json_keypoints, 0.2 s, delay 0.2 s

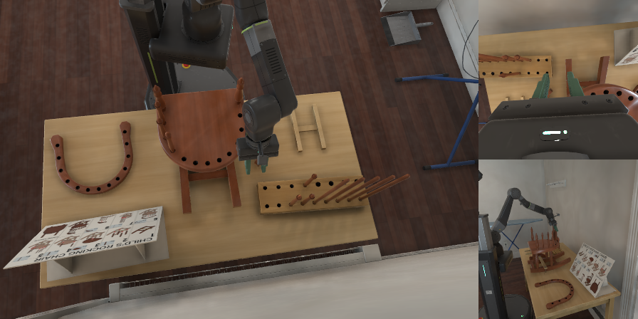R 314 -590 333, 10 -36 -93, -96 -27 0, 36. Base. Camera 231 -891 1303, 3 32 -95, 99 12 7
{"arm": {"points": [302.0, -547.0, 444.1, 340.6, -582.2, 332.5, 287.0, -597.3, 332.6]}, "base": [0.0, 0.0, 0.000]}

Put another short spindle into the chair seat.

{"arm": {"points": [386.0, -564.5, 400.2, 428.6, -594.8, 288.7, 377.2, -616.4, 288.9]}}
